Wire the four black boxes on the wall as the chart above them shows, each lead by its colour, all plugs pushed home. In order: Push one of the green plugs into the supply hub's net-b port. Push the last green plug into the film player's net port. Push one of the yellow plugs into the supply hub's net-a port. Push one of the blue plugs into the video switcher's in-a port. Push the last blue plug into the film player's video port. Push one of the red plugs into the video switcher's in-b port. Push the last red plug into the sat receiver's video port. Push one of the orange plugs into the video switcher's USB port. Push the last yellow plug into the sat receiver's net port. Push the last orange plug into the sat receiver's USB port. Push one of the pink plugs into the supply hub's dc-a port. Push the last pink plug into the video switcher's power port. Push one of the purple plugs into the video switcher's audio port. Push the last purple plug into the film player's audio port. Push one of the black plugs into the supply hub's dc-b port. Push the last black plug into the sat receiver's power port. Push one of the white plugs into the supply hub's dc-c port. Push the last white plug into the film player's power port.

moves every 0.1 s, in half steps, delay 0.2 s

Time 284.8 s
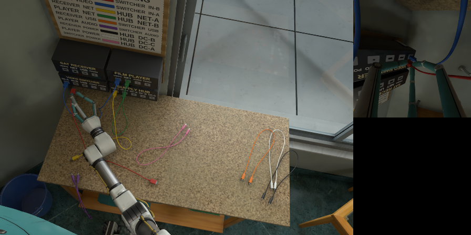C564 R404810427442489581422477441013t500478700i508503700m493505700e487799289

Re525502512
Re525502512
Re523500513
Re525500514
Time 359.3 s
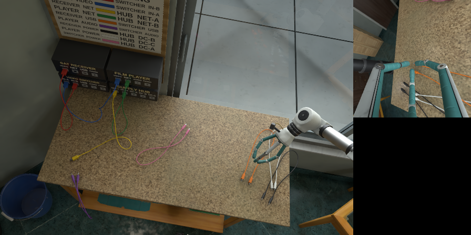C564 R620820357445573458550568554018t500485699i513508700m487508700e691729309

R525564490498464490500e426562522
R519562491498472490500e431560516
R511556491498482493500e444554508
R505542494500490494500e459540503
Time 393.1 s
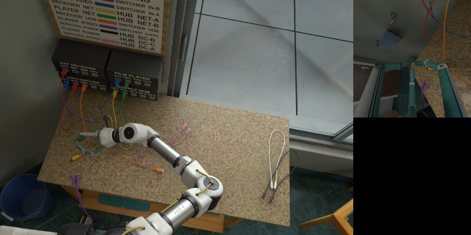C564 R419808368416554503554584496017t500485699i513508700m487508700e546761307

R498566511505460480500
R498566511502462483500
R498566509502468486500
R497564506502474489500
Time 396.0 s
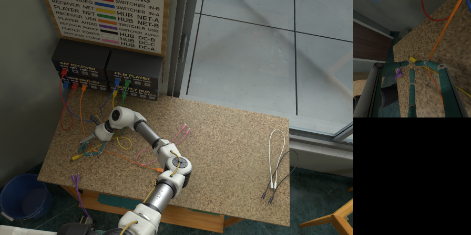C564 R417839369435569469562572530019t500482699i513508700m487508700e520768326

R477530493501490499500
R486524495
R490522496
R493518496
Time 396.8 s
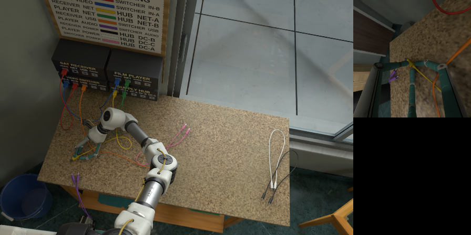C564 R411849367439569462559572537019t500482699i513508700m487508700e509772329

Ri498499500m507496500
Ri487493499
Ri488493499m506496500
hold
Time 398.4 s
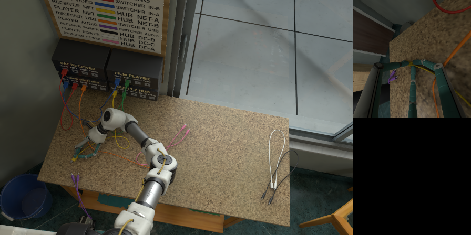C564 R410850367439569462559572537011t500482699i513501702m497505698e508772329

Rm501499500
hold
Rm504498500
Rm502499500
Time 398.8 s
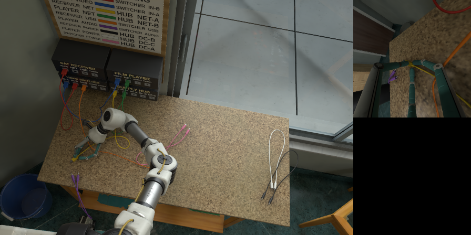C564 R410850367439569462559572537014t500482699i512501702m490506700e508772329

hold
hold
Rt500503500i501506497m494503500
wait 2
R499496499i501502500
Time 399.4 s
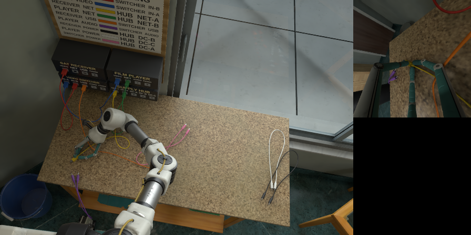C564 R410850367439569462559572537013t500483699i512502701m492505700e508772329

hold
R499492499
R499486499
R501478499
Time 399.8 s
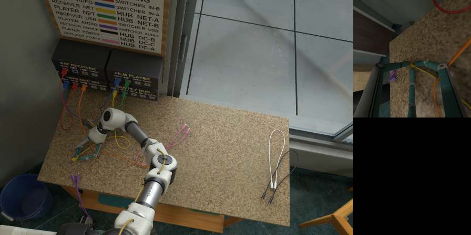C564 R411849367439569462559572537017t500485699i513507699m487507700e508772329

R507470504
R516462509
R525460514
R532460518
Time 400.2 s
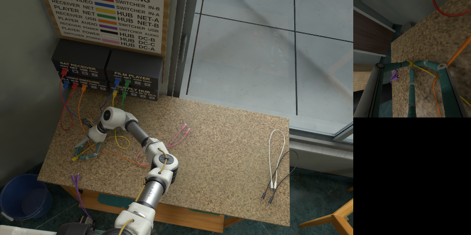C564 R411846367439569462559572536017t500485699i513507699m487507700e510771329

R529468516
R522476515
R510486507
hold
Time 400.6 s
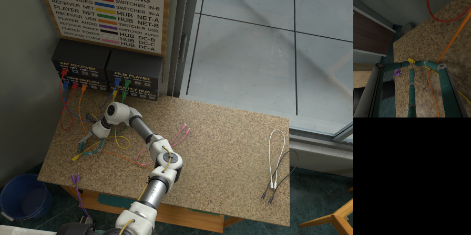C564 R416840371439569462559572537017t500485699i513507699m487507700e513767330

R500496500
hold
R499498499
hold
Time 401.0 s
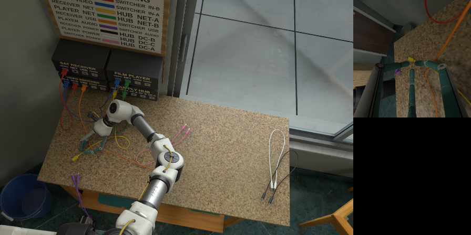C564 R418838372439569462559572537017t500485699i513507699m487507700e514766330

hold
Rt500495500
hold
hold
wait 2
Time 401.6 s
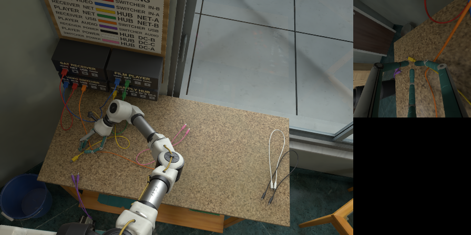C564 R418838372439569462559572537019t500481699i513507699m487507700e514766330

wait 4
R493502496503498497500
R485506492504494496500
R474514487507490493500
R465520485508488491500
R464524483507486490500
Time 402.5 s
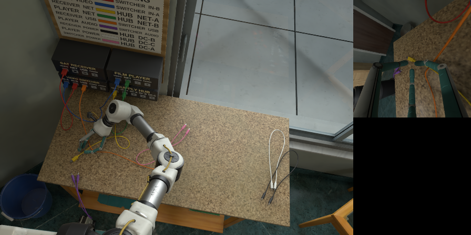C564 R417839371440570462559571538020t500480699i513507699m487507700e513766330

R465526485507486490500
R472526486505490491500
R480524490504494496500
R490522491
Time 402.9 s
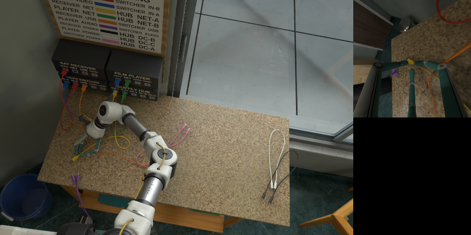C564 R412844369447575460560566546020t500480699i513507699m487507700e507766333

R493518493
R494514495501500499500
R496510496
R497506497
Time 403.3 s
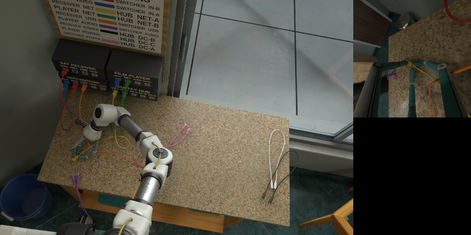C564 R410848367450577460559564548020t500480699i513507699m487507700e504767333

hold
hold
hold
Ri488494500m510495500
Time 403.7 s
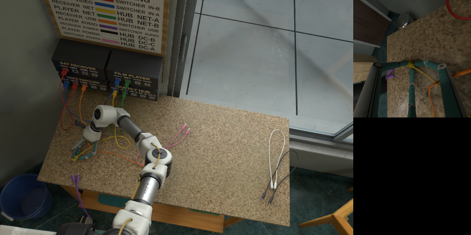C564 R410850367450577460560564549020t500480699i513507699m487507699e504768333

Ri490495501m512495500
Ri489494500m513494500
Ri492497498m511496498
Ri490498495m513497495
Ri489500494m512499494
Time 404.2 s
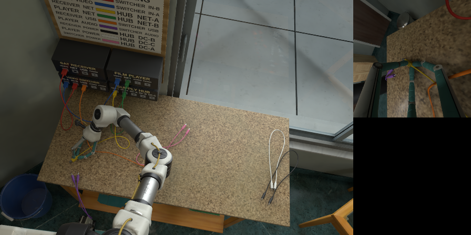C564 R410850367450577460560564549011t500480699i508503702m492503701e504768333

Ri489503494m510502494
Ri486504494m509503495
Ri483504493m511503494
hold
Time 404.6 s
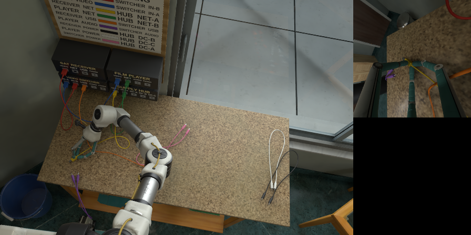C564 R410850367450577460560564549011t500480699i509503700m494503700e504768333

hold
hold
R499494499
R499488499
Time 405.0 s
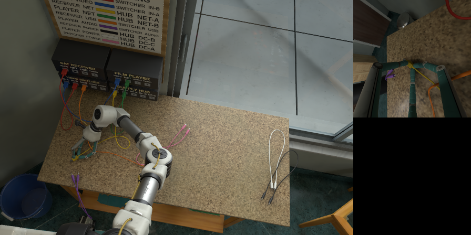C564 R410850367450577460560564549014t500480699i506508698m491508698e504768333

R501476501
R503466503
R506454505e516474509
R507448507
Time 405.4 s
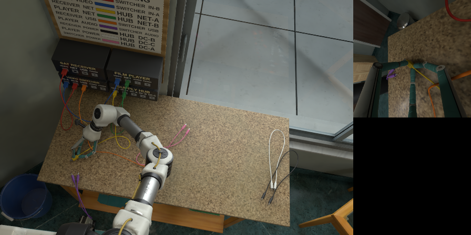C564 R410847367450577460560564549015t500480699i506508698m491508698e504767333

R506452508
R504464504
R501478501
R500488500
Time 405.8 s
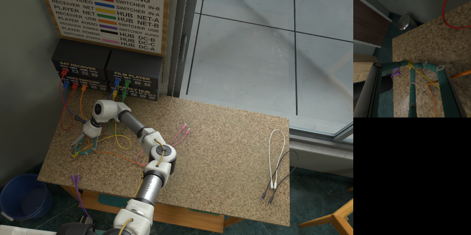C564 R411839369450577460560564549015t500480699i506508698m491508698e507763335

hold
hold
hold
Ri500493502m505494501
Ri499489503m507490502
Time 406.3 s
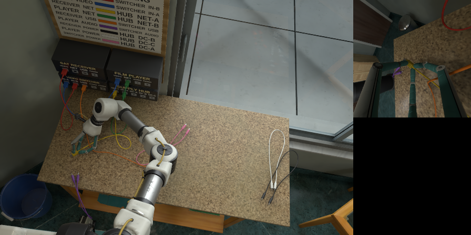C564 R412838369450577460560564549015t500480699i506508698m491508698e508761335

Ri497484501m506489502
Ri494488500m509491500
Ri490496497m510497497
Ri488507495m510504495
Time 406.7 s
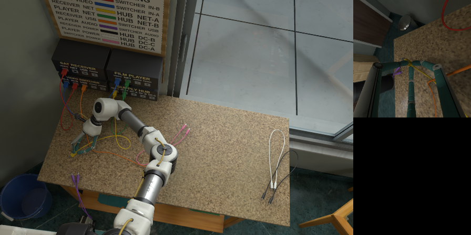C564 R412837369450577460560564549011t500480699i509498702m493499702e508761335

hold
hold
Ri497506499m502501498
Ri496507498m504501496
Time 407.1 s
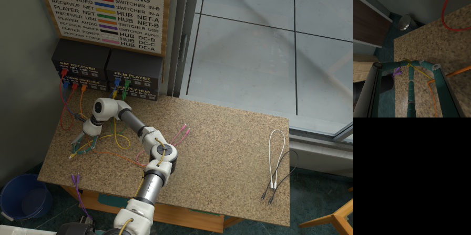C564 R412838369450577460560564549010t500480699i507499701m493502701e508761335

Ri494509497m505500495
Ri493507496m508497494
Ri491502497m511495496
Ri489495498m513493498
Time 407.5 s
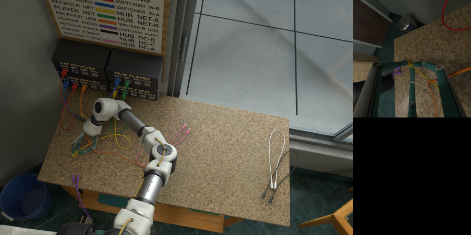C564 R412838369450577460560564549014t500480699i507506699m492506699e508761335

hold
Ri504490502m494504505
Ri505494501
Rm493507503
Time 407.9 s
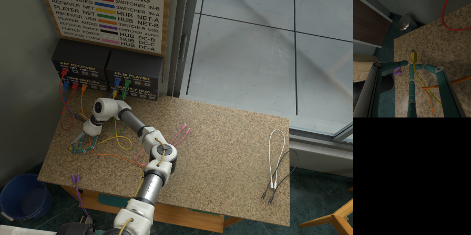C564 R412838369450577460560564549008t500480699i501508698m502497696e508761335

Ri500499499m499503500
hold
hold
hold
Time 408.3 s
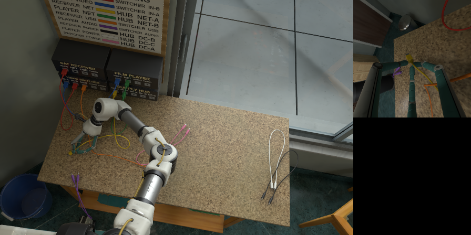C564 R412838369450577460560564549010t500480699i506503700m494504700e508761335

hold
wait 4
R497500494500506500500
R497502492499512501500
R498508485499522501500
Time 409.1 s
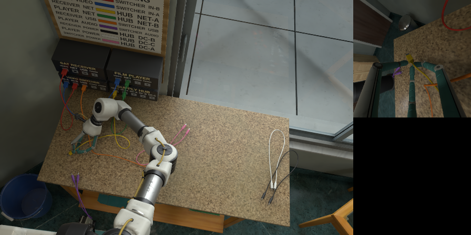C564 R412838369450577460560564548010t500480699i506503700m494503700e508761335

R498510482499530501500
R497512476500538503500
R497512476500542503500
R496514475499542504500
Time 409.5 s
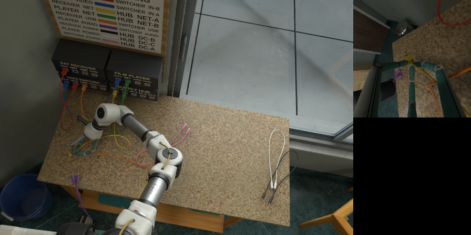C564 R411839368445576467566565539010t500480699i506503700m494503700e513763332

R495512476497542503500i499500500
R495514476497538503500
R495514479499534504500
R495518482500526503500
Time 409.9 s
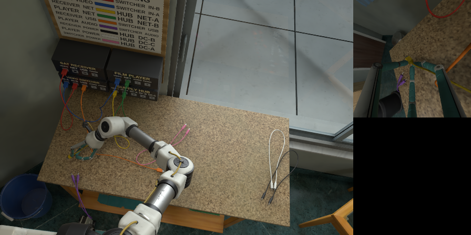C564 R410842364437575482572566521010t500480699i506503700m494503700e523766325

R495520487499518501500
R495522493
R497524497
R499522499
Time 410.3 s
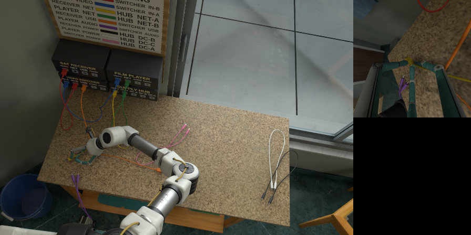C564 R409845362433574491573567509010t500480699i506504700m494503700e528768320

R499520499
R499516499
R499512499
hold
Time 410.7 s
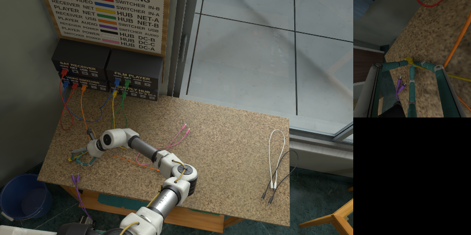C564 R409849362433574491573567509010t500480699i506504700m494503700e527770319

hold
Rt500502501
Ri498500499m501500499
Rt500502500
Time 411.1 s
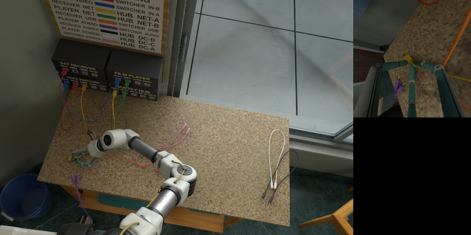C564 R409850362433574491573567509010t500480699i506503700m494503700e527771318

Ri497500500
Rt500500498i498500500
Rt500503499i509505500m492505500
Rt500497500i516510500m488508500
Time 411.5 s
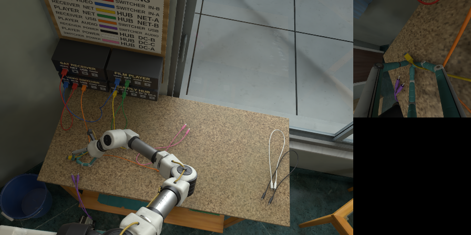C564 R409850362433574491573567509008t500482700i505503699m494503699e527771318

Rt500496501i519512500m486508501
Ri516511500m488508501
R499502499501500499500t500498500i513510501m490507501
Ri510509502m492507502
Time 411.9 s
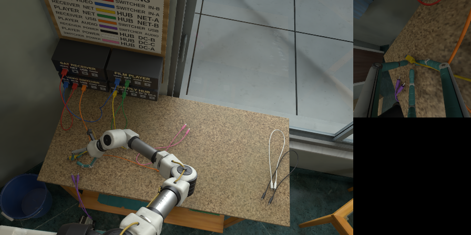C564 R409850362433574491573567509025t500479700i517508698m485507698e527771319

Ri508508503m493507502
hold
Ri506508504m494507503
Rm494507503
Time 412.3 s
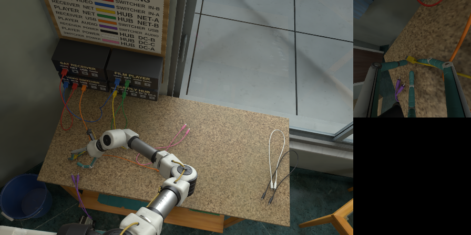C564 R409849362433574492573567509033t500478699i522511697m481509698e527771319

Ri505508504m494508503
Ri505508504
R500506497
R500504497m496508502
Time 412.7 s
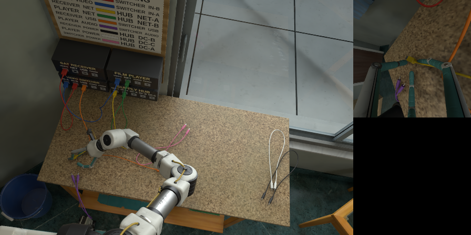C564 R409849363433574492573567509033t500478699i521511699m480510699e527771319

R500502497i505508503
R503492497
R506482497
R514470499i503506502m498505501
